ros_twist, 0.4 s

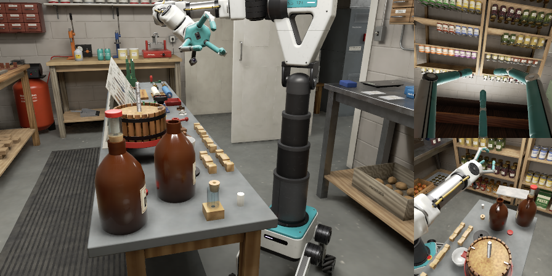R 607 -61 458, 66 75 -6, -67 63 39, 56, tips 0 -34 199, 30 17 199, -30 17 199. Camera 1372 422 508, -79 -51 -33, -54 84 0

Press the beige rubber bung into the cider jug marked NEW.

twist: {linear: {x: -0.035, y: -0.015, z: -0.012}, angular: {x: -0.54, y: 0.37, z: -0.27}}
gripper: {position: 0.056}
thumb: {thumb_x: 0.000, thumb_y: 0.000, thumb_z: 0.000}
index: {index_x: 0.000, index_y: 0.000, index_z: 0.000}
middle: {middle_x: 0.000, middle_y: 0.000, middle_z: 0.000}
